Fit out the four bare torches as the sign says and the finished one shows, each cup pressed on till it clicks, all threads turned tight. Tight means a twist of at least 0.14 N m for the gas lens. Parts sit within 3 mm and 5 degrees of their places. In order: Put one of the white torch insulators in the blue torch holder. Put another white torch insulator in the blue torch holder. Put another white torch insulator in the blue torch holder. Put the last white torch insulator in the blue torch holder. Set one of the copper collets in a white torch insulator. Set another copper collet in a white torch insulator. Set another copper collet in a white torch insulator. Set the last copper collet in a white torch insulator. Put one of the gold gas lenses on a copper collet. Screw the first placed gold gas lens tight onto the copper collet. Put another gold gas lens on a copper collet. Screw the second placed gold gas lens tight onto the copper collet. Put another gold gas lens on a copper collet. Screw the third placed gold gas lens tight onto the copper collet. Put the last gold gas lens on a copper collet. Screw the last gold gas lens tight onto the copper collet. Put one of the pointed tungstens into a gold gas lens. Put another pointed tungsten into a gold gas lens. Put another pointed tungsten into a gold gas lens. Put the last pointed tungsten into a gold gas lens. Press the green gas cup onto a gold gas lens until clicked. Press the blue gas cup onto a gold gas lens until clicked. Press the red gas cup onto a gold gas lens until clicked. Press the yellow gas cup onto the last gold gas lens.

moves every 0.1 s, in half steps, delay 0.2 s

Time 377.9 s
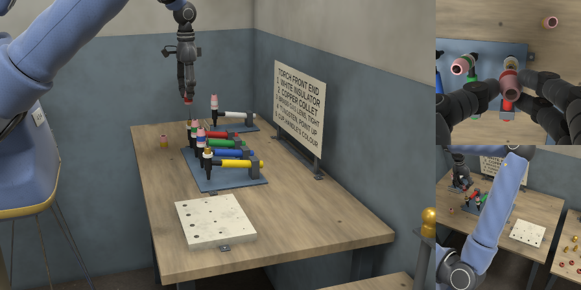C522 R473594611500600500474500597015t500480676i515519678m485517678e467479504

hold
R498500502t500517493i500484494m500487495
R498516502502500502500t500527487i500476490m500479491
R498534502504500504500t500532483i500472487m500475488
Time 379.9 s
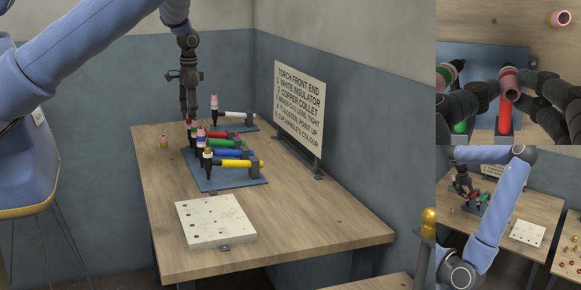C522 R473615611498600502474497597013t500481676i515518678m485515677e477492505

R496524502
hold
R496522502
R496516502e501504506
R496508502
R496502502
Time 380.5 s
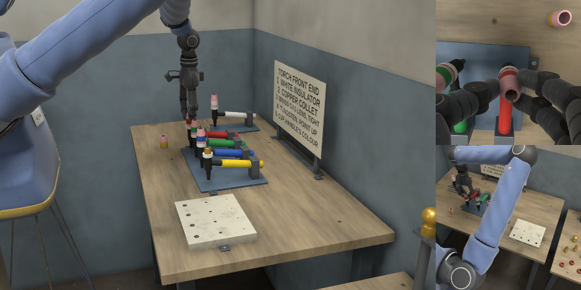C522 R473615611498600502474497597013t500481676i515518677m485515677e476492506

R496498502t500525488i500479492m500482492
Rt500509497i500493498m500494498
Rt500499500i500501500m500501500
Rt500498500i500502500m500502500
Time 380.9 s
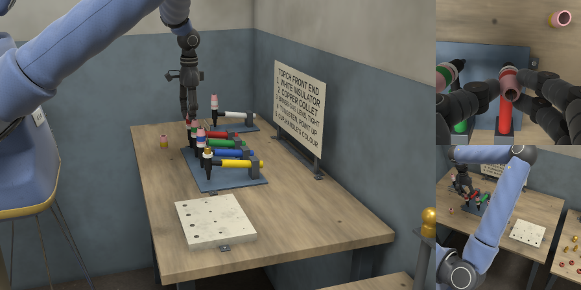C522 R473614611498600502474497597015t500480676i515518678m485516677e476491505

Rt500497500i500503500m500503500
Rt500497500i500504500m500504500
Rt500493500i500508500m500510500
Rt500492500m500511501
Rt500496500m500508501
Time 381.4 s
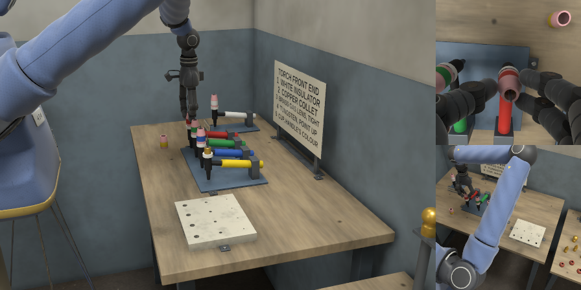C522 R473614611498600502474497597022t500476676i515522678m485519677e476491505

Rm500503500
R498496502
R498484502m500499500
R498466502
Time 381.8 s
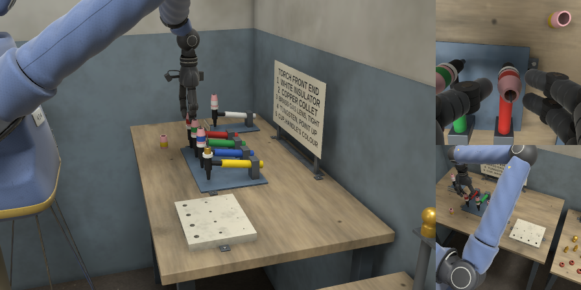C522 R473614611498600502474497597035t500471676i515528678m485528678e476491505

R498446502
R496432502t500499500i500501500m500501500e475466492
R492440505
R481456510
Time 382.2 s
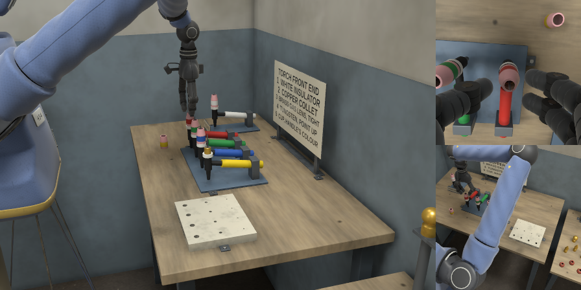C522 R473606611498600502474497596034t500471676i515528678m485527678e474488504

R462484521498500500500m500501500
R441506533
R426530542498500498500
R422546543e501518564
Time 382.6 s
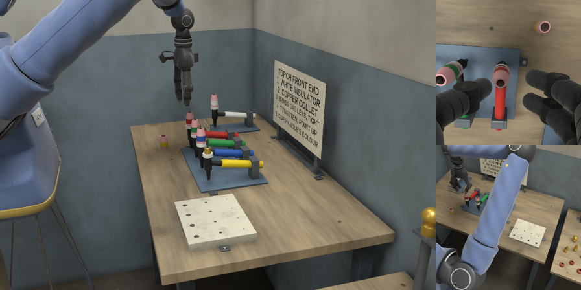C522 R466600615498600502474498597036t500470676i515529678m485529678e470483507

R426562540498500498500e504526565
R435570533e511536563
R449576528500500498500e515542558
R462574521e516544550
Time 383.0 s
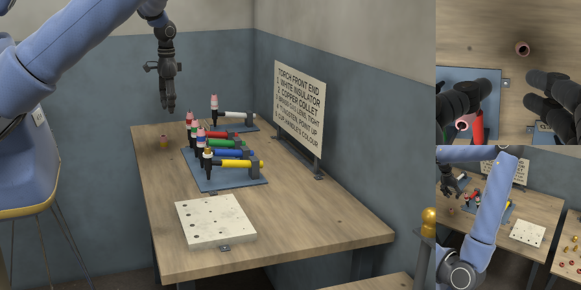C522 R451613624500600500474500597036t500470676i515529678m485529678e470488522

R477560512e515538533
R490540503
R496520502
hold
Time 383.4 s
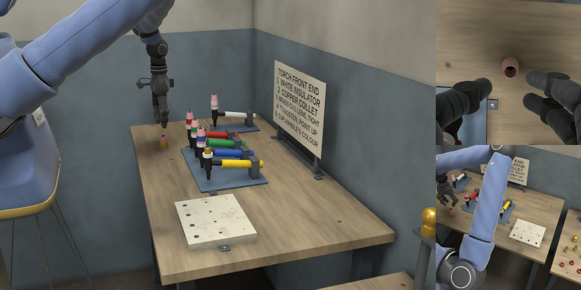C522 R446626627501600500474500597036t500470676i515529678m485529678e473495530

hold
hold
R498510500
R498526500
R496540502
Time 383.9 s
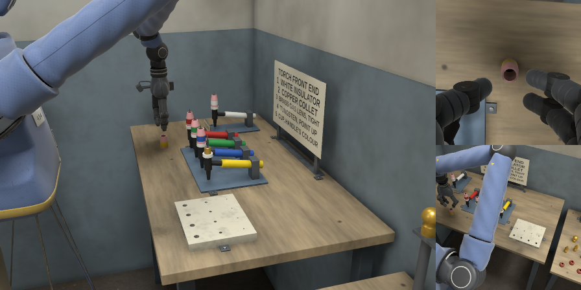C522 R446627627500600500474500597036t500470676i515529678m485529678e473496530

R496544502
R496542502
R498534500t500504500i500496500m500496500e507520513
R498528500i500495500
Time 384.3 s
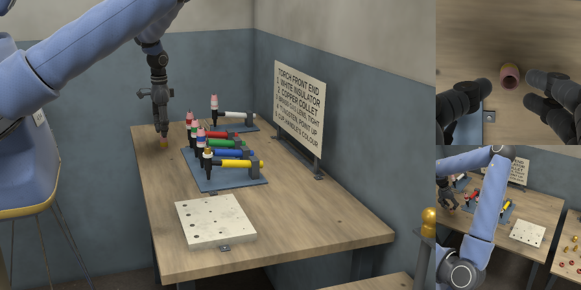C522 R446636627500600500474500597036t500470676i515529678m485529678e476503533

R498522500t500504500m500496500
Rt500504500i500495500m500496500
R498502502t500504500i500495500m500496500
Rt500504500m500496500
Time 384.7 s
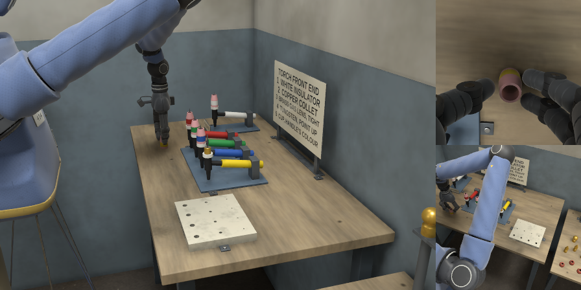C522 R446642627500600500474500597028t500474676i515524678m485525678e477505534

Rt500504500i500495500m500496500
Rt500504500i500495500m500496500
Rt500499500i500499500m500496500
Ri500501500m500495500
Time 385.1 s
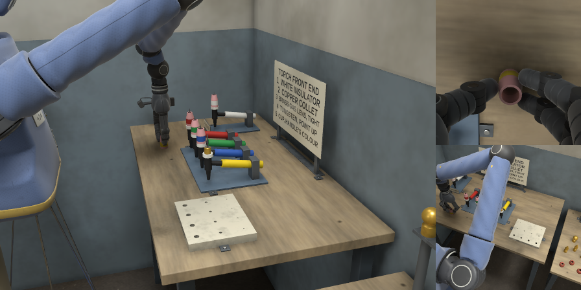C522 R446642627500600500474500597020t500478676i515520678m485521678e477505535

Rt500506498i500495498m500497499
Rt500512496i500491497m500495498
Rt500511497i500493498m500497498
Rt500510497i500493498m500495498
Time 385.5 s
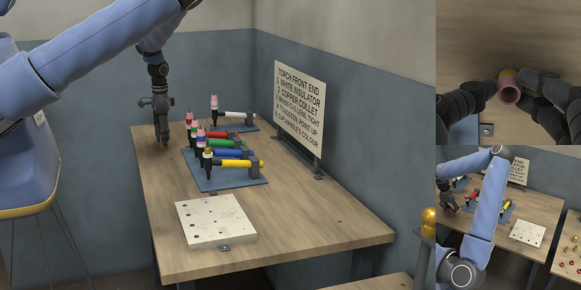C522 R446642627500600501474500597019t500477676i515519678m485518678e477505535

Ri500492498m500494498
R498496500i500491497m500493497
R498482500
R500464498
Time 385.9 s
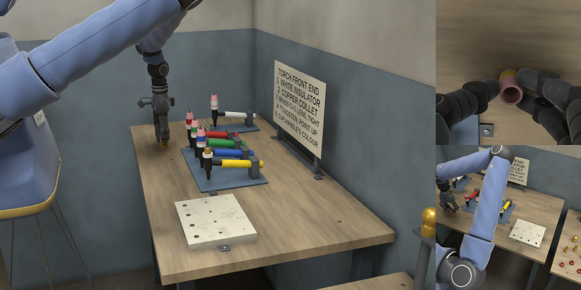C522 R446642627500600501474500597017t500479676i515519678m485519678e477505535

R505438486
R514420473e486450449
R526414454
R533418439t500511496i500491497m500493498
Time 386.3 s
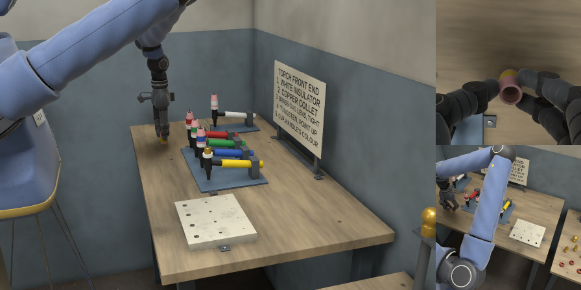C522 R447632625500600501474499597017t500479676i515519678m485518677e475498527

R540426427t500512495i500489496m500492497
R543434423t500514495i500488496m500491497e492462403
R545440420e490466403
R545442420e488472403
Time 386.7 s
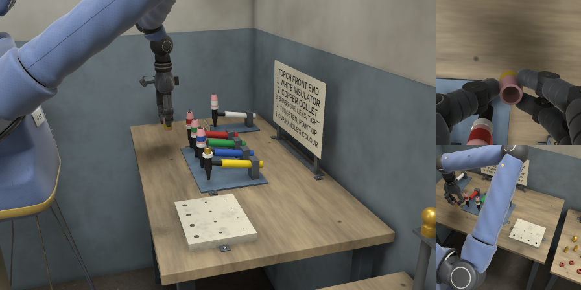C522 R453617613501600501474499597017t500479676i515519678m485519677e474490512

R545448416t500513495m500490497e488480401
R548452414e486484402
R550454414e484486404
R550458414e482490406
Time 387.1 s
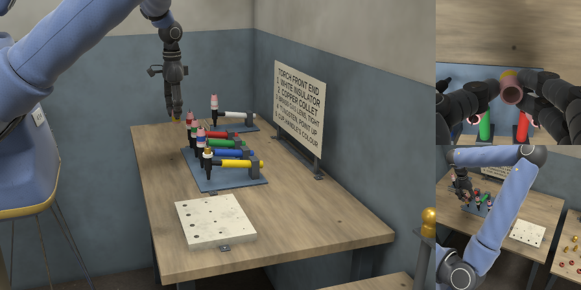C522 R463606595500600501474499597016t500480676i515519678m485519677e471484490

R548462412e480492408
R548464410e478496410
R550466410e477500412
R550474410e477504416
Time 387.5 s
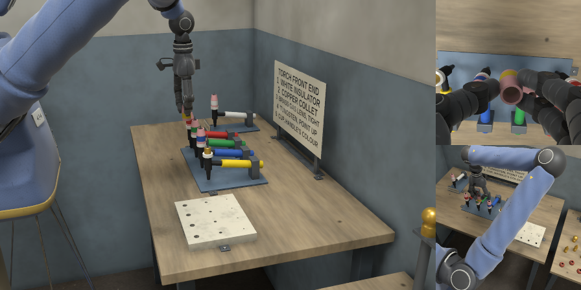C522 R476596573500600501474499597016t500480676i515519678m485518678e466481463

R550482410e481508422
R545492418e484514430
R533504441e494516453
R519516466e502514476
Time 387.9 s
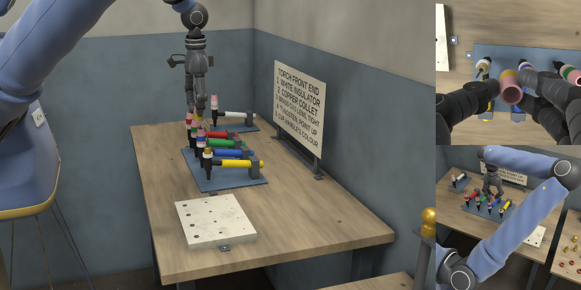C522 R485592555500600501474499597016t500480676i515519678m485518678e462482449

R507512489
Rt500508497i500491497m500494498
hold
hold
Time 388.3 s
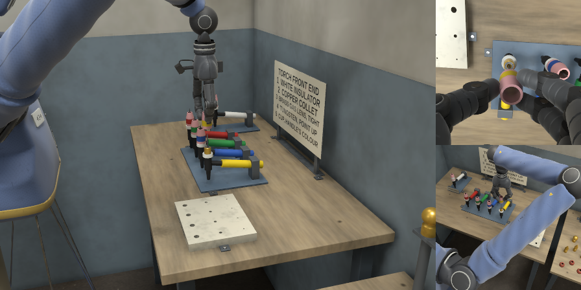C522 R491594546500600501474499597016t500480676i515519678m485518678e461484442

R498516500500500502500t500512496i500489496m500492497
R498536498502500504500t500519492i500484494m500486495
R498550500502500504500t500523490i500480492m500483493
R498554502t500523490m500482493
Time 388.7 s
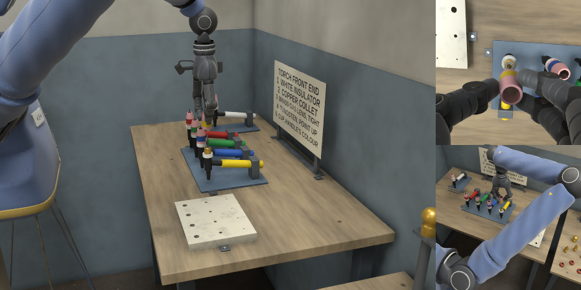C522 R490595546500600501474499597017t500479676i515518678m485518678e462485442

R496548502i500479492e520524502
R496536502
R496524502t500526487i500477490m500480491
R498518500t500526488m500480492
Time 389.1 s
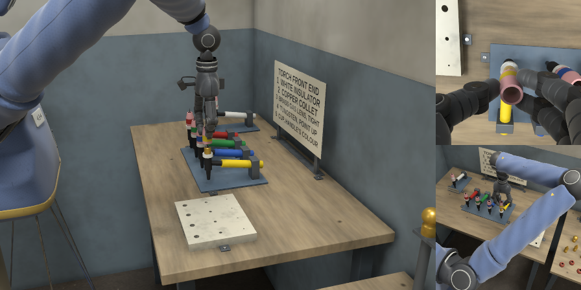C522 R491607546498600501474498597015t500480676i515518678m485518678e467491442

R498516500t500523489i500480491m500482493
R498514502t500523490
R498512502
R496512502
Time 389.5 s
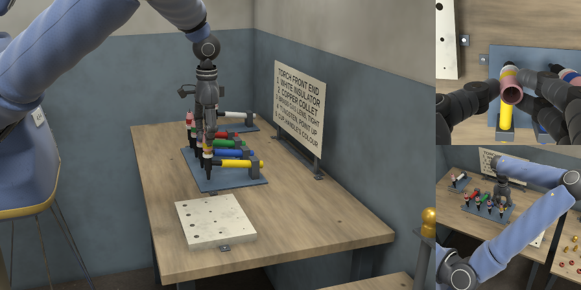C522 R491612546498600501474498597015t500481676i515518678m485518677e469494442

R496512502
R496516500t500525488i500479491m500481492
R498522500t500528486i500476489m500479491
R498524500t500531484i500474489m500476490
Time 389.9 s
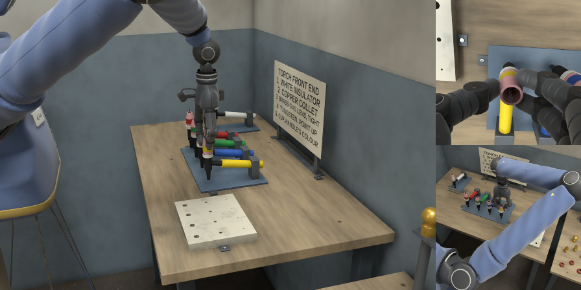C522 R491614546498600501474498597015t500480676i515518678m485518677e470495443

R496524502t500533483i500473488m500475489
hold
hold
R496514502e502504502
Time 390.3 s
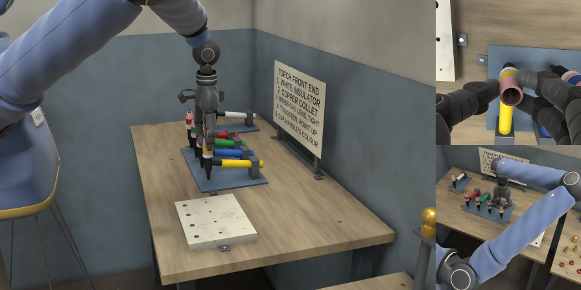C522 R491615546498600502474498597014t500481675i515517677m485517677e470496443

R496508502
R496502502
R496498502t500525488i500480492m500481492
Rt500509497i500493498m500493498
Rt500499500i500501500m500501500
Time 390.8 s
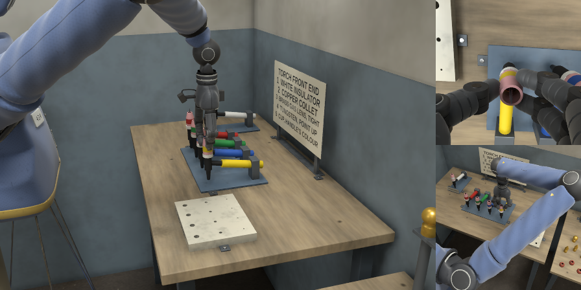C522 R491614546498600501474498597014t500481675i515517677m485517677e470495443

Rt500498500i500502500m500502500
Rt500497500i500503500m500503500
Rt500497500i500504500m500504500
Rt500493500i500508500m500508500
R498498500i500508500m500509500
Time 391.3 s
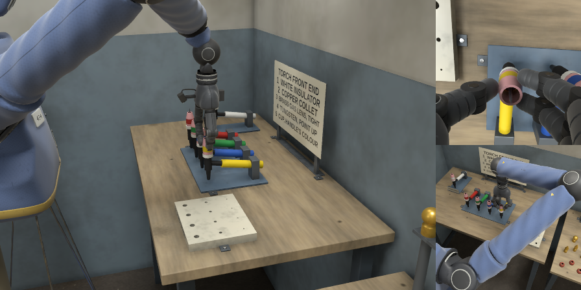C522 R491614546498600501474498597021t500477676i515520678m485520677e470495443

Rt500496500i500505500m500506500
Rm500502501
R498494502
R498482502t500500501
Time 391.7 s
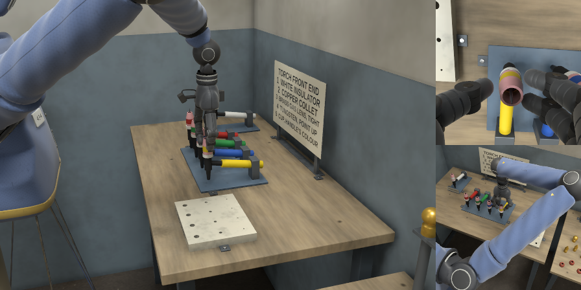C522 R491615546498600501474498597034t500471676i515527678m485528677e470495443

R496466502
R496446502
R496432502e474470494
R492432501e472468494
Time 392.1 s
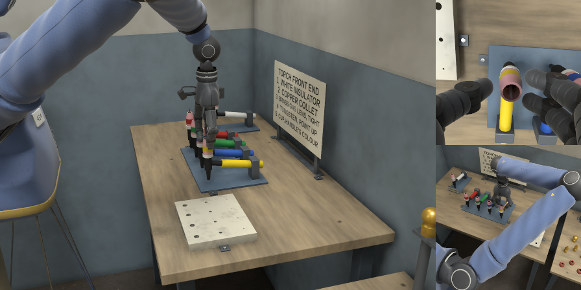C522 R490610546498600501474498597034t500471677i515527678m485528678e467492442

R482440498e473472492
R464438493498500498500
R445430487
R435426484498500498500
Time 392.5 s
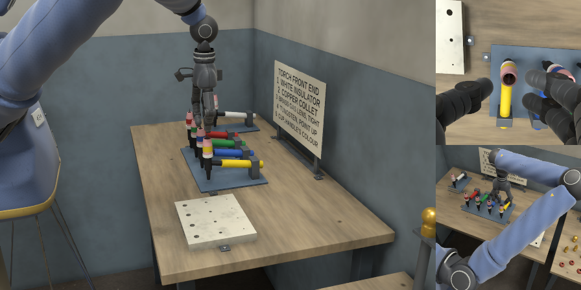C522 R488596545498600501474498597034t500471677i515527678m485528678e460485440

R439430485e454466478
R455446490498500500500e451458488
R472462496e454458498
R486480501e472474502
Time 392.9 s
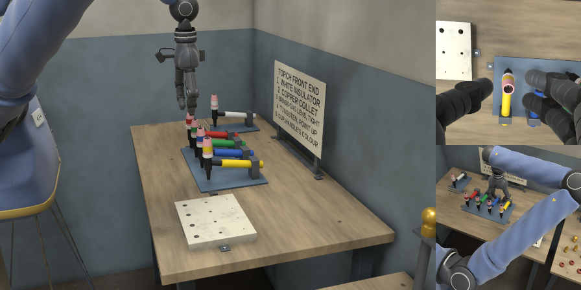C522 R477583542501600501474499597034t500471677i515527678m485528678e452480435

hold
hold
hold
hold
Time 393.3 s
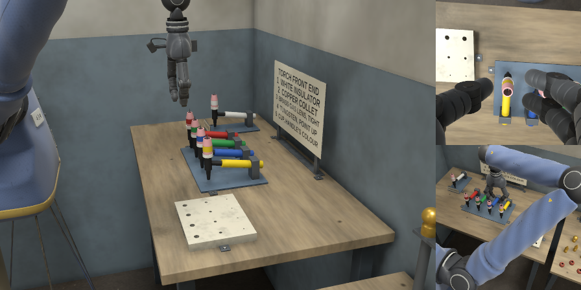C522 R473578542500600500474500597034t500471677i515527678m485528678e446473436

R496496502
hold
hold
hold
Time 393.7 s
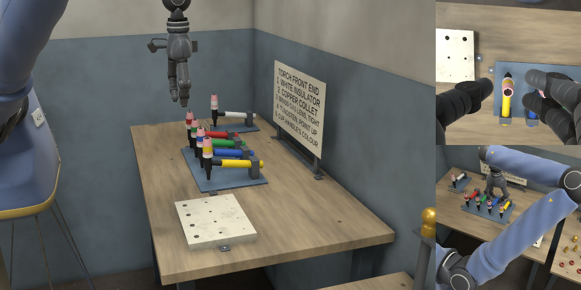C522 R474578541500600500474500597034t500471677i515527678m485528678e446473435

hold
hold
hold
hold
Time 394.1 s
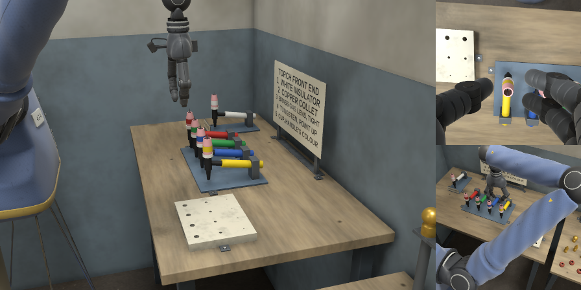C522 R474578541500600500474500597034t500471677i515527678m485528678e446473435

hold
hold
hold
hold
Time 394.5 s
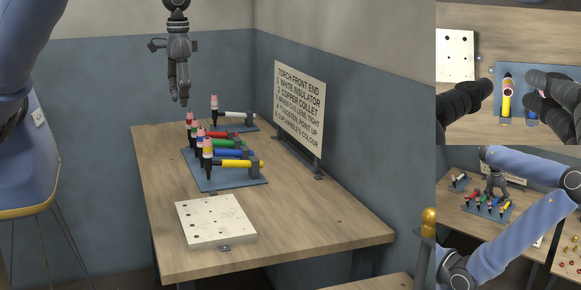C522 R474578541500600500474500597034t500471677i515527678m485528678e446473435

done
